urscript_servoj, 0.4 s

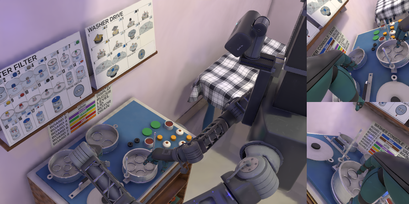R joints 18 21 -70 109 -26 -77 74, 420 20 99, 27 3 -96, 96 3 27, 49, tips 15 6 127, 18 92 127, 5 47 102, -11 47 105. L joints 51 40 -46 79 86 -74 -50, 602 213 245, 0 0 -100, -29 96 0, 96, tips 15 12 123, 21 -106 124, 4 -106 125, -13 -107 122. Torso joints 456. Base. Camera 156 933 1390, 23 -69 -68, -93 -37 7
servoj([0.3205, 0.3589, -1.2305, 1.8995, -0.4453, -1.3459, 1.2965]) # right
rq_move(126) # right
set_thumb([0.015, 0.006, 0.127]) # right
set_index([0.018, 0.092, 0.127]) # right
set_middle([0.005, 0.047, 0.102]) # right
set_ring([-0.011, 0.047, 0.105]) # right
servoj([0.8953, 0.7013, -0.8051, 1.3758, 1.5074, -1.2933, -0.8761]) # left
rq_move(0) # left
set_thumb([0.015, 0.012, 0.123]) # left
set_index([0.021, -0.106, 0.124]) # left
set_middle([0.004, -0.106, 0.125]) # left
set_ring([-0.013, -0.107, 0.122]) # left
set_torso([0.456])
set_base([0.000, 0.000, 0.0000])

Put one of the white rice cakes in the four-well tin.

rq_move(67) # right
set_thumb([0.015, -0.012, 0.123]) # right
set_index([0.015, 0.106, 0.124]) # right
set_middle([0.006, 0.044, 0.074]) # right
set_ring([-0.010, 0.040, 0.067]) # right
